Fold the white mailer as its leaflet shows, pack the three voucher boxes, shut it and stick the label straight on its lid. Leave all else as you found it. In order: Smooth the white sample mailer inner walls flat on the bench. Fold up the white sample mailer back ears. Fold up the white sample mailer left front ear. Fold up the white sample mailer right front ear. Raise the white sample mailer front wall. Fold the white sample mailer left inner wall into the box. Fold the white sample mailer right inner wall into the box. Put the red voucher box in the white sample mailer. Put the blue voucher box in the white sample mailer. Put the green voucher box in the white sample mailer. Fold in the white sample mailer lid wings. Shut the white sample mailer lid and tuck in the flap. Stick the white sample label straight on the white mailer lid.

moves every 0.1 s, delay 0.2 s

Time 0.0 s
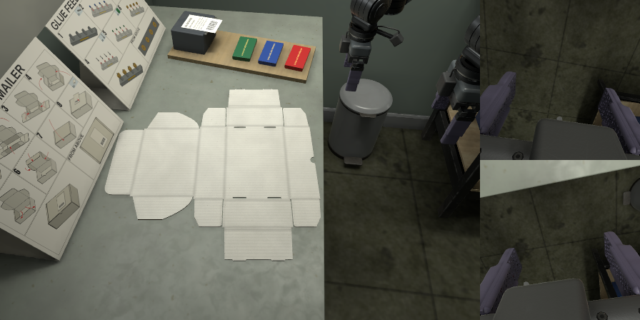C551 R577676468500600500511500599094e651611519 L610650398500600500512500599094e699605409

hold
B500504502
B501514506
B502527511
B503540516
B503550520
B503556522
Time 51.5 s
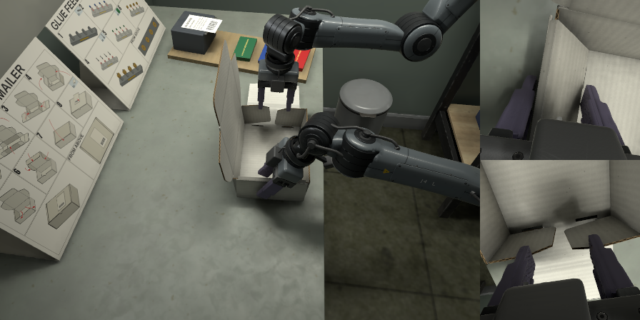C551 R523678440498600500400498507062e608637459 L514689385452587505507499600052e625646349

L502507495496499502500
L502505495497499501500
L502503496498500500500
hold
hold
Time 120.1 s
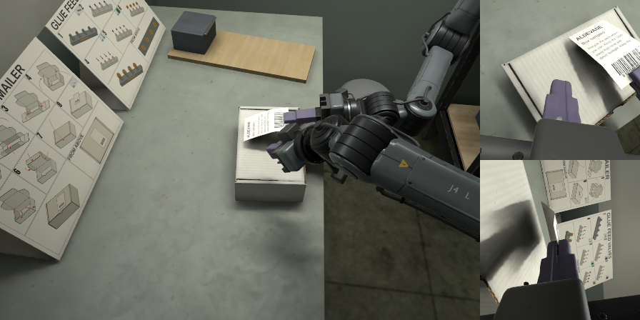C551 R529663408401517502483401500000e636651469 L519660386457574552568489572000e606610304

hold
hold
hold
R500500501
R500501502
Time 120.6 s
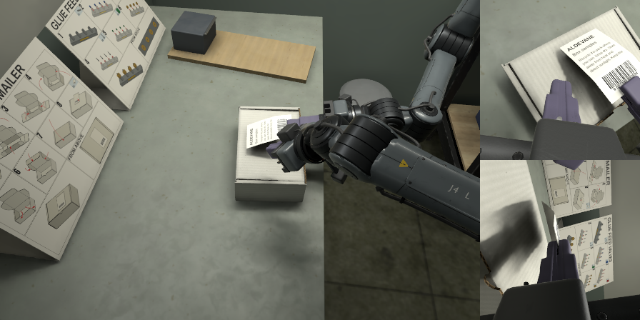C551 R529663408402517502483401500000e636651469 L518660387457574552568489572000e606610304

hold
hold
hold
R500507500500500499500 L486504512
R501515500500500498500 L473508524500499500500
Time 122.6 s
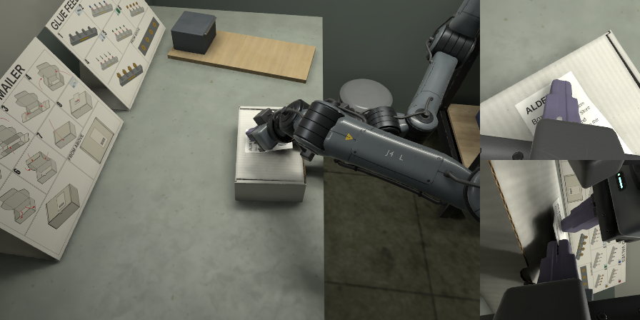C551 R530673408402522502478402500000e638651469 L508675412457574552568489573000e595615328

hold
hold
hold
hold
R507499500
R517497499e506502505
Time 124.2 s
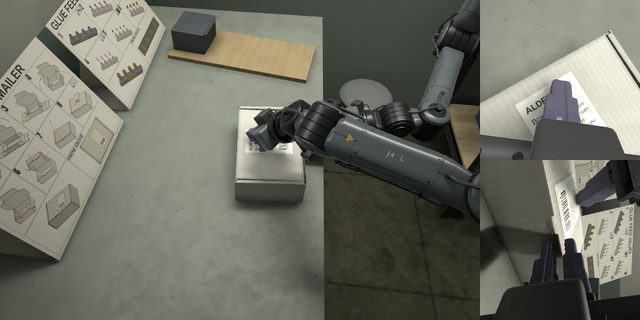C551 R540678415403525502475403500012e645653477 L508675412456573552568489573000e595615327

L529508499
L529508499
L529509499
L530509499
L531509498
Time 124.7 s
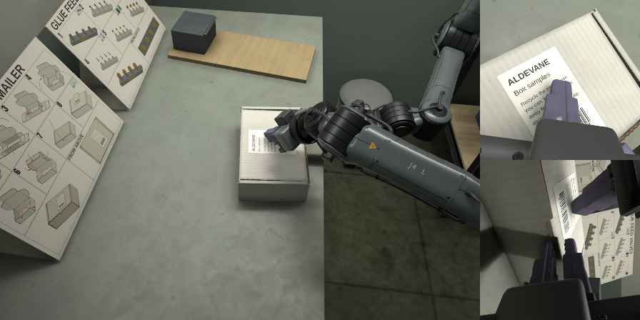C551 R541678415403526502474403501012e645653477 L520675412454573551567490573000e601619320

L531509498
L525509499
L516509500
hold
hold
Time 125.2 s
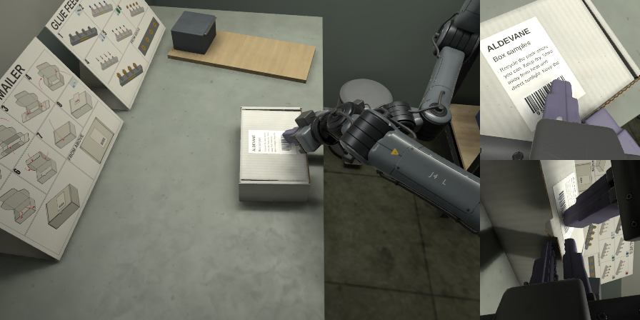C551 R541678415403526502474403501012e645653478 L530675411454573551567491573000e607622315

hold
R508495500 L506496499
R517489501500500500510 L505483496499501497513e494489495
R517484507 L500474484e496484486
R510481515500500501523 L497473471500500500528
R505480519 L498477462
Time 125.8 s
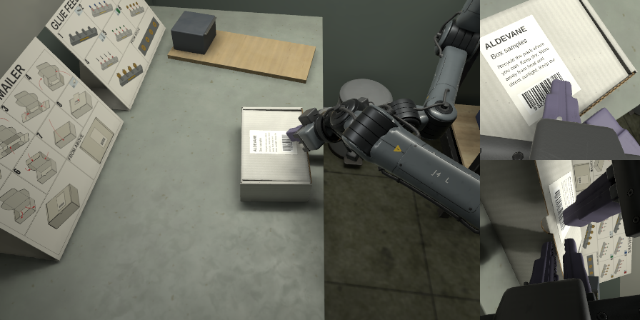C551 R545675416403526501474403501012e647653479 L532672411457574551568489573000e607620313

R504480522500500500531 L499480458500500499540
R503480523 L500481457500500499527
R502480524500501500515 L499480457500500500528
R502480523 L500481457
R502481521e499496520 L500482459
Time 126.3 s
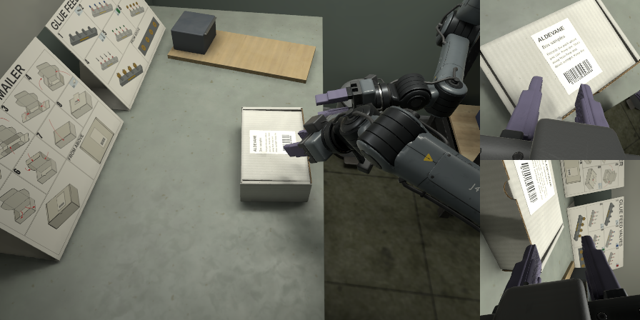C551 R548664426403526501474403501047e650652490 L532659390457574551567489573045e612611299

R501488513 L500490475
L499497493
hold
hold
hold
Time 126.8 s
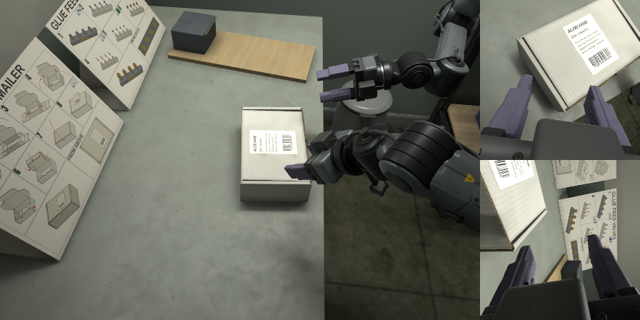C551 R549656435403526502474403501060e651651497 L532652374457574551567489573060e618605290

hold
R500500501
hold
hold
hold
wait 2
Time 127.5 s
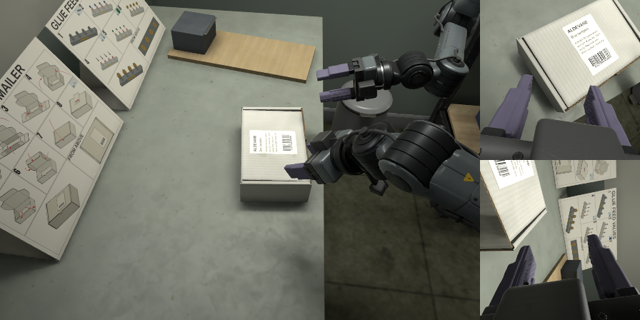C551 R549656435403526502474403501060e651651497 L532652374457574551567489573060e618605290

hold
hold
hold
hold
hold
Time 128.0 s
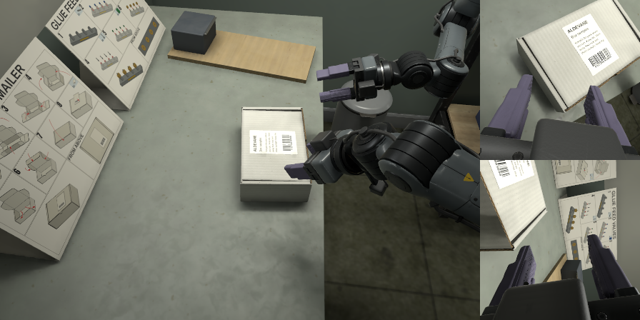C551 R549656435403526502474403501060e651651497 L532652374457574551567489573060e618605290

done
